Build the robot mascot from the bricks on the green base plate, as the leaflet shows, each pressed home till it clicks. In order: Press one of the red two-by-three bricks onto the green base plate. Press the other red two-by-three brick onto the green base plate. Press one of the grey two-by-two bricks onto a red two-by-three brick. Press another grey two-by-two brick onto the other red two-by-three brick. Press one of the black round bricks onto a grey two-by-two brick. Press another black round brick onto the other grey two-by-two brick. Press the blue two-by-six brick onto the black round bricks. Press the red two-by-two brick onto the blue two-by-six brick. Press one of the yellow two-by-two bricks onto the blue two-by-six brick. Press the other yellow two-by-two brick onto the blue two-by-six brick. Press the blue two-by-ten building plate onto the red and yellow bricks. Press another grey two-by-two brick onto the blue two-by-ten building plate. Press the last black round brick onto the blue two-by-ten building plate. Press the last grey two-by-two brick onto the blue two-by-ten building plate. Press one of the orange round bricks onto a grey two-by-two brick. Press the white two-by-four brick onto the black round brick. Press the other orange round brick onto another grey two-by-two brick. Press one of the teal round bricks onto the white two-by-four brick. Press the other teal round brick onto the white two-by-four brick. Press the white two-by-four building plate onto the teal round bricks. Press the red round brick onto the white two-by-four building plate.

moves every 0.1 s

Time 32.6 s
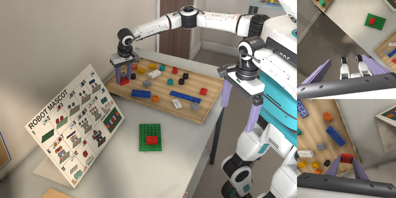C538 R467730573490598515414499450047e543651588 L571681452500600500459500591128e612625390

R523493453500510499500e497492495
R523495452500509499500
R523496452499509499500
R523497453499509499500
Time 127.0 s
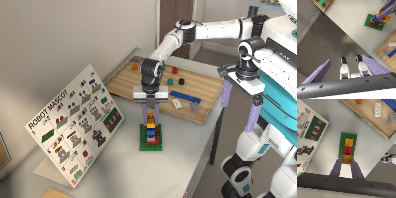C538 R499721486500600499600500500031e535652553 L571681452500600500459500591128e612625390

R500514502
R500509502
R500504501
hold
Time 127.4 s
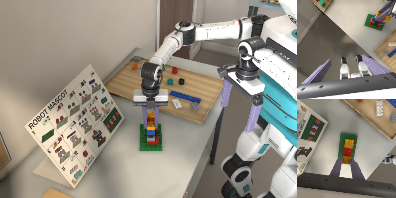C538 R499725487500600499600500500031e535654553 L571681452500600500459500591128e612625390

hold
R500502500
R500504500
R500506501
R500507500
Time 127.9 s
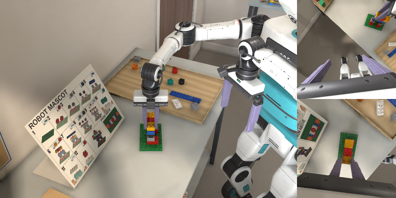C538 R499725487500600499600500500031e535654553 L571681452500600500459500591128e612625390

R500510500
R500513501
R500512501
R500512501
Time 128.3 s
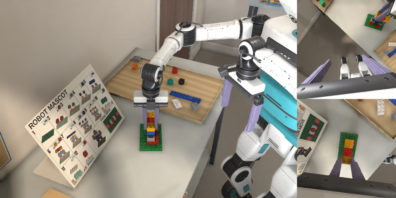C538 R499726487500600499600500500031e535655553 L572681452500600500459500591128e612625390

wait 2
R500507501
R500502501
R500501501
hold
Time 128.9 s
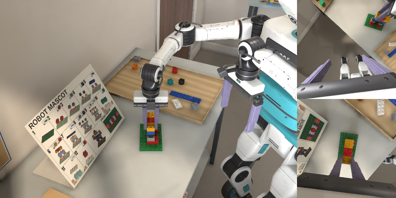C538 R499726487500600499600500500031e535655553 L571681452500600500459500591128e612625390

hold
R500501500
R500501500500500500513
hold
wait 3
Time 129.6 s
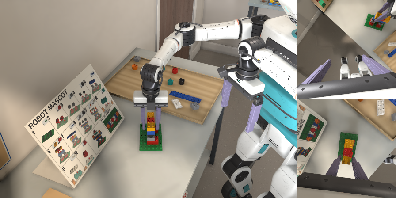C538 R499726487500600499600500500044e535655553 L571681452500600500459500591128e612625390

hold
R500499500
R500494500
R500488500
R502480503500496500500
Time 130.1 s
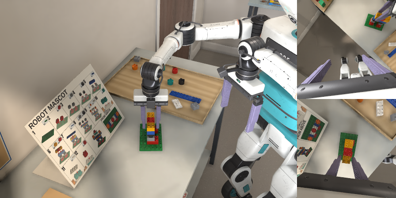C538 R499725487500600499600500500044e535653554 L571681452500600500459500591128e612625390

R505475509500492500500
R512479522500488499500
R520486534500484499500
R524494541500482500500
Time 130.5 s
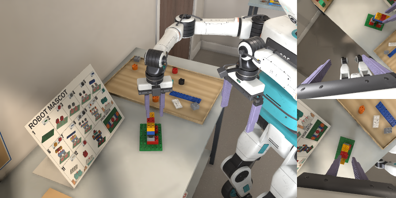C538 R504715496500600499598500518044e536650565 L571681452500600500459500591128e612625390

R526498544501482500500
R527501546501483499500
R527502546501484499500
R527504546501484499500
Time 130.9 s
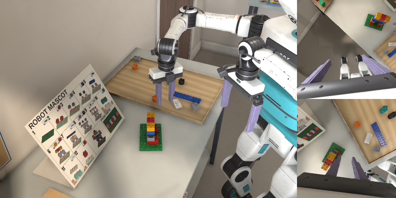C538 R516714516500600499591501543044e542650587 L571681452500600500459500591128e612625390

R528506546500483499500
R527507546500484499500
R527508546501484499500
R527510545501484499500
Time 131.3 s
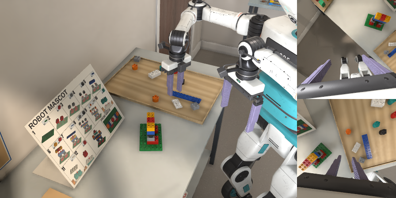C538 R526717534500600499579501561044e555651606 L571681452500600500459500591128e612625390

R526512545501484499500
R525516544501483499500
R523520540500483500500
R520523533500485500500
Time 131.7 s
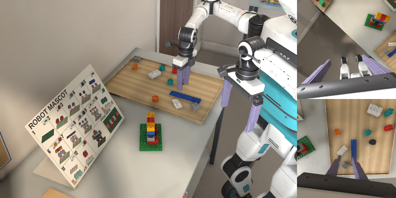C538 R537723553500600500561500579044e574650621 L571681452500600500459500591128e612625390

R515525525501487499500
R508526514501491499500
R503523506500495500500
R501516502
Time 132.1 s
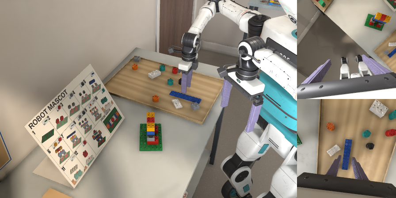C538 R543734562500600500546500589044e580649625 L571681452500600500459500591128e612625390

R500509500
R500505499500500500500
hold
hold
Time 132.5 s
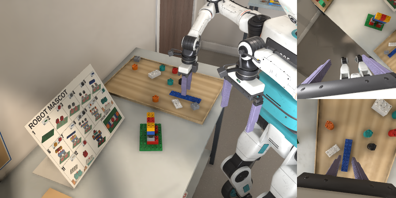C538 R543738562500600500545500589044e580649624 L571681452500600500459500591128e612625390

hold
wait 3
R500506500
R499513500
R500516500
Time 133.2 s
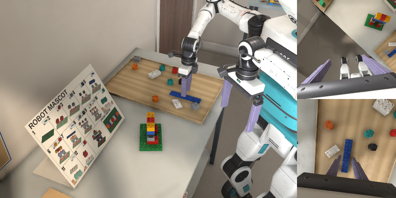C538 R543740562500600500545500589044e579650624 L571681452500600500459500591128e612625390

R500516501
R500512500
R500507500
hold
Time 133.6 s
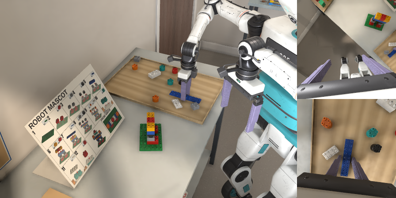C538 R543746562500600500545500589044e577651623 L571681452500600500459500591128e612625390

hold
R500500500
hold
R500500500500500500460
R500500500500500500460
R500500500500500500460
hold
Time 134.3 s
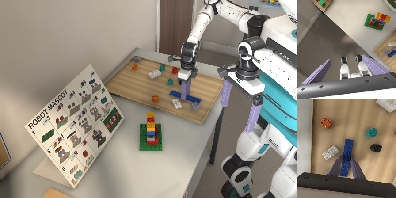C538 R543746562500600500545500589036e577651623 L571681452500600500459500591128e612625390

R500500500500500500490
R500500500500500500490
R500499500500500500490
R500495500
R500488500
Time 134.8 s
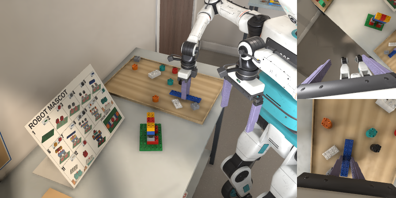C538 R543744562500600500545500589031e578650623 L571681452500600500459500591128e612625390

R500478499500501500500
R498468497500503500500
R493462490501508500500
R488460481501513499500
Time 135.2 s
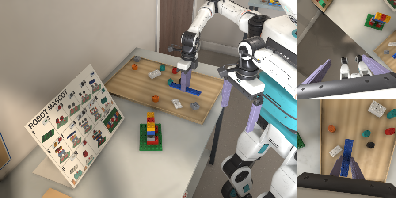C538 R541730559500600500553500585031e579649624 L571681452500600500459500591128e612625390

R482465471500515499500
R477471465500516500500e462501476 Le500500500
R474477462500517500500e459498472
R473480460500517500500
